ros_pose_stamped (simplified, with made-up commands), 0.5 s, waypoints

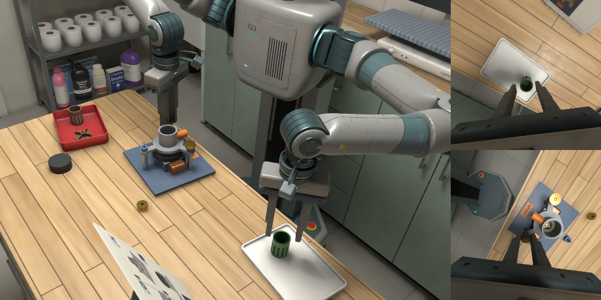R 496 -54 99, 0 0 -100, 99 16 0, 26. L 602 393 76, -1 0 -100, 46 -89 0, 52. Camera 1188 658 777, -63 -47 -62, -63 78 5
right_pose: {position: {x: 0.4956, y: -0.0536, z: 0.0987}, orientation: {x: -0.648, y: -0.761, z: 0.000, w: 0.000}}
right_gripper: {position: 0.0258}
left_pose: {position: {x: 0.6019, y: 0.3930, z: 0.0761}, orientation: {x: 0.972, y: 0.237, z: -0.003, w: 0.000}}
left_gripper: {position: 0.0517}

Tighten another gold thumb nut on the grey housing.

right_pose: {position: {x: 0.4948, y: -0.0534, z: 0.0984}, orientation: {x: -0.651, y: -0.759, z: 0.001, w: 0.000}}
right_gripper: {position: 0.0426}
left_pose: {position: {x: 0.6019, y: 0.3932, z: 0.0760}, orientation: {x: 0.972, y: 0.237, z: -0.001, w: 0.001}}
